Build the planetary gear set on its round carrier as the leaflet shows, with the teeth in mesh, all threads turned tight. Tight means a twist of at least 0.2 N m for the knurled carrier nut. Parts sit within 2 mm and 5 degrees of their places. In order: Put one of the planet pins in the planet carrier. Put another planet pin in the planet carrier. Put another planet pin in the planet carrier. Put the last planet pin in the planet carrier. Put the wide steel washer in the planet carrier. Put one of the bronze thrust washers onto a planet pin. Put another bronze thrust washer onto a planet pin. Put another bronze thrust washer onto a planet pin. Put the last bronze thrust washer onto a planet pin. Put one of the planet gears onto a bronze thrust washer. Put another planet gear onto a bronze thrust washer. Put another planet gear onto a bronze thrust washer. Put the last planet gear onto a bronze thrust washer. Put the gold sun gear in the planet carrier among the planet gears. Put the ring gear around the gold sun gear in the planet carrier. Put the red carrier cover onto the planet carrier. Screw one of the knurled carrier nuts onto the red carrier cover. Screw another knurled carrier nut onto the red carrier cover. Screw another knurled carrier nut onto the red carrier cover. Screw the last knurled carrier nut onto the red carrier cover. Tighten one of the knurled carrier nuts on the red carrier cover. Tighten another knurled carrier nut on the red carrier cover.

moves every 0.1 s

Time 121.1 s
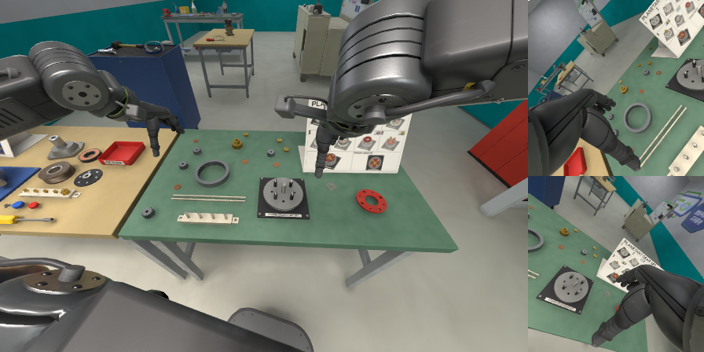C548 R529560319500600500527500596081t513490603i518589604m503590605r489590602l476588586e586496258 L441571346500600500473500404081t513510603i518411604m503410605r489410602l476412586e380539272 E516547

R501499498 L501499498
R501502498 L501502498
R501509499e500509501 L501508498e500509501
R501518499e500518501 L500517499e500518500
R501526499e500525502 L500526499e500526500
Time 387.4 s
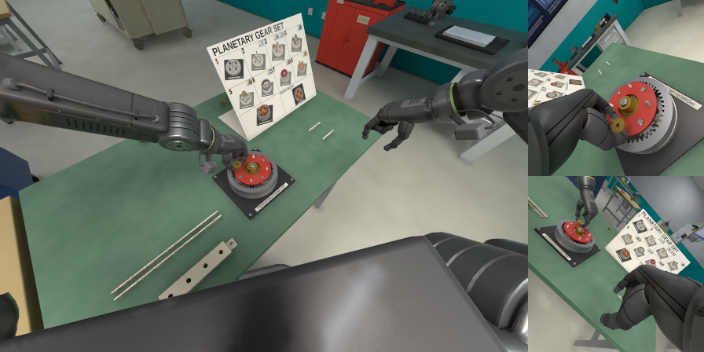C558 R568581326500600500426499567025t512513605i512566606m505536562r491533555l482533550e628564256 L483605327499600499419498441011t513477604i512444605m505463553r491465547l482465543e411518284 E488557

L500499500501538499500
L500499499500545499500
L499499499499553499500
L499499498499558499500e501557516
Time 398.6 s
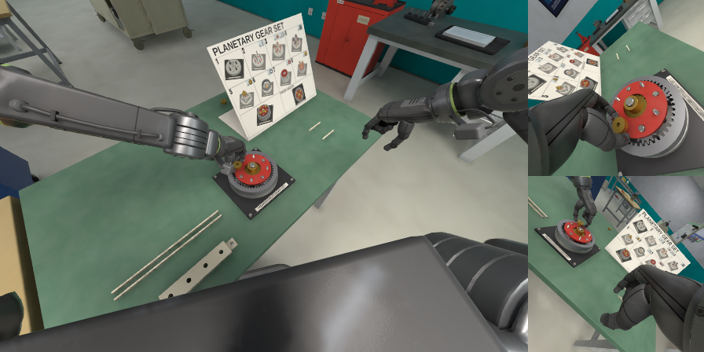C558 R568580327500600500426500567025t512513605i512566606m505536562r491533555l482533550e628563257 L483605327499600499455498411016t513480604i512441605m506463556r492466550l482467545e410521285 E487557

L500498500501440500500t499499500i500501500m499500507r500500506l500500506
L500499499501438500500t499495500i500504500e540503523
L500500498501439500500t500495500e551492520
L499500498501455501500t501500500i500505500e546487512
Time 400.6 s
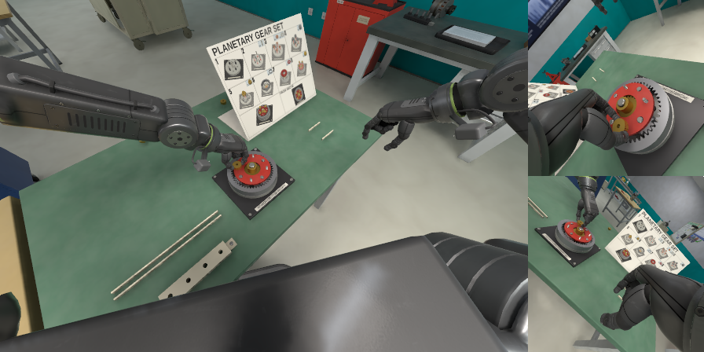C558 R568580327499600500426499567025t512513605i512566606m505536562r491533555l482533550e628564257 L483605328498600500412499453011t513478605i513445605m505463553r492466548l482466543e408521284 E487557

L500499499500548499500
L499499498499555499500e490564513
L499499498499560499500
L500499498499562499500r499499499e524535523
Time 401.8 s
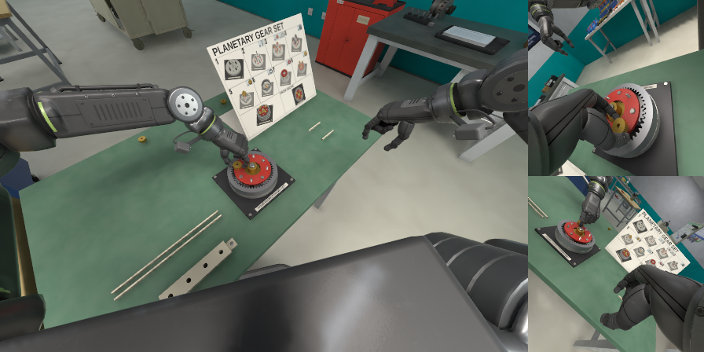C558 R568580326500600500426499567025t512513605i512566606m505536562r491533555l482533550e628564256 L483605328498600500400498500015t514480605i513443605m505462553r491464547l482465543e404543289 E487557

L501498499501441499500i500498500e509433485
L500498499501452498500e530422490
L499498499501465498500i499500500e546424493
L498498498500474499500e545443494
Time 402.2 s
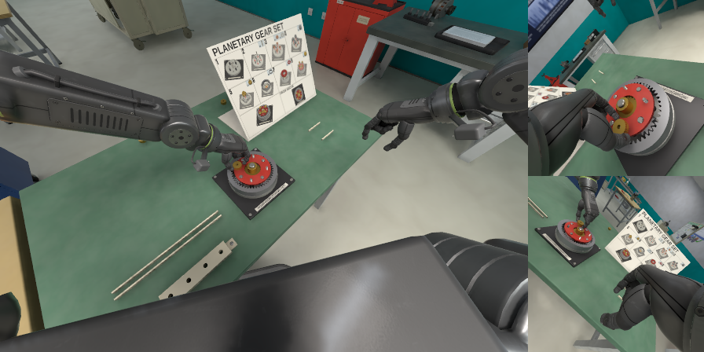C558 R568581327500600500426500567025t512513605i512566606m505536562r491533555l482533550e628564256 L483605328500600500415500447017t514481605i512441605m505462553r491464547l482465543e410519285 E487557

L498499497499478500500
L499499497499479500500
L499499499500478500500m500501503r500501502l500501502
L498499501501467500500t499500500i500499500m500500505r500501503l500501503
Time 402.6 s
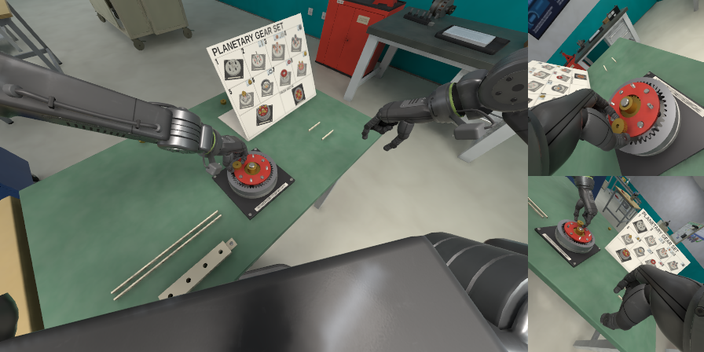C558 R568580327500600500426500567025t512513605i512566606m505536562r491533555l482533550e628563257 L483605327500600499432499427016t514481605i512442605m505463554r491465548l482466544e413516284 E487557

L499499500501453500500m500500505e495525512
L499499500501443500500m500500504
L500498500501439500500t499496499i500502500m500501506r500501506l501501505e530507521
L500499500501439500500t499493499i500505500
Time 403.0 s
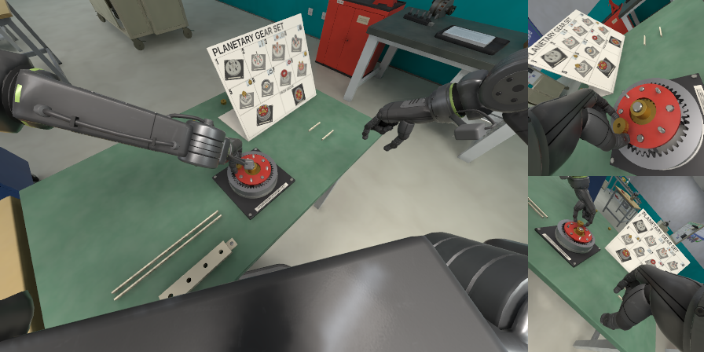C558 R568581327500600500426499567025t512513605i512566606m505536562r491533555l482533550e628564256 L483605328501600499493499400015t513480605i512441605m505464560r491466553l482467548e414523289 E487557

L499499499501441501500t500494500m500500503e548497520
L499500498501458501500t501500500i500505500
L499499498501477501500t502498500i501502500e525494506
L500500498500492501500t502492498i501507498m500500499r500500499l500500499
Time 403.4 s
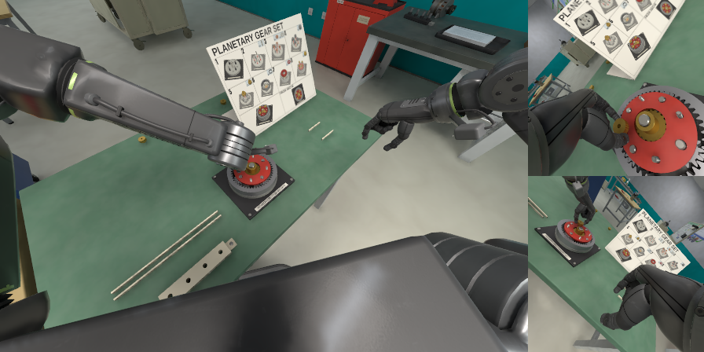C558 R568581327500600500426500567025t512513605i512566606m505536562r491533555l482533550e628563256 L482605328501600500538500408013t512479605i513443606m505464562r491466556l482467550e426522294 E487557

Lt502486496i502513496m500500497r500500497l500500498
Lt502484495i502515495l501500498
L499499499500503500500m500500497l501500498
L499499499500519500500t501485496i502515495m500500497r500500498l501499498
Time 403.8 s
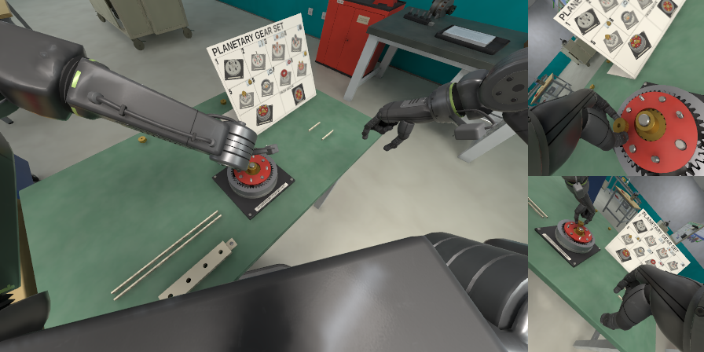C558 R568581326500600500426499567025t512513605i512566606m505536562r491533555l482533550e628563256 L482605328500600500536500407011t512478604i512444605m505464559r491467553l482467548e427522294 E487557

L500499499500539500500r500500498e470499488
L499499499500553500500m500500497r500500498l500500498
L499499499500559500500e460500480
L500500498500561499500m500500497r500500498l500500498e467496479
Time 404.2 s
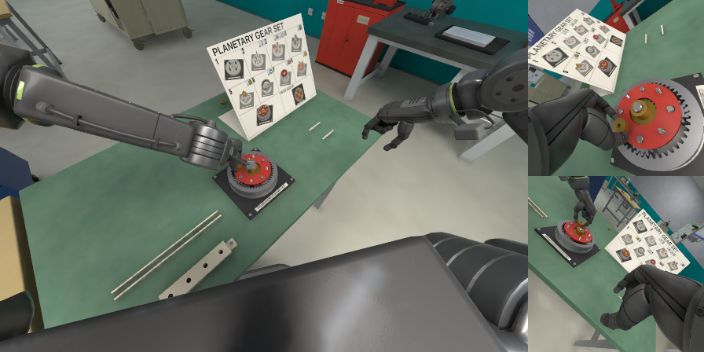C558 R568580327500600500426499567025t512513605i512566606m505536562r491533555l482533550e628563257 L483605328499600499476499403011t513478604i512445605m505464555r492467551l482467546e416522289 E487557

L500500498499561499500e476494482
L500499498500552499500
L500499498500540499500m500499499r500499498l500499498
L499499499501531499500e511484497
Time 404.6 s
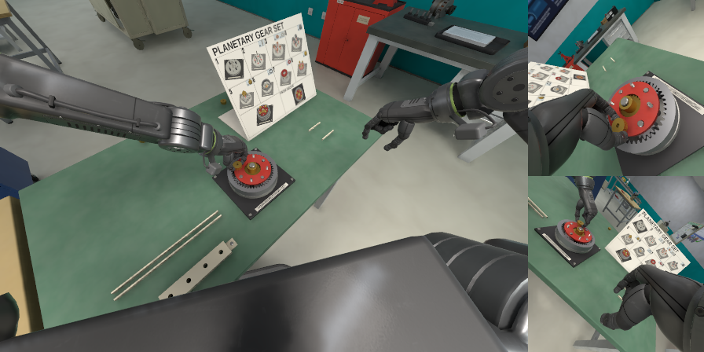C558 R568580326500600500426500567025t512513605i512566606m505536562r491533555l482533550e628563256 L483605327499600499425498434010t512477604i512444605m505463553r492466549l482466544e412517284 E487557

L500499500501527499500
L500499500501531499500
L500499499500540499500
L499499498499549499500i502513496r500499499l500499500
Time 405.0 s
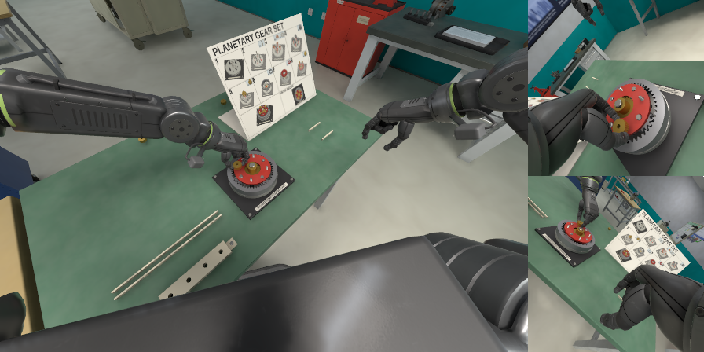C558 R568580327500600500426499567025t512513605i512566606m505536562r491533555l482533550e628563257 L483605328499600500405499469011t513478605i513446605m505463553r492466548l482466543e406527285 E487557

L499499498499555499500e492563514
L499499498499559499500
L500499498500561499500e525533523
L500499498500558499500
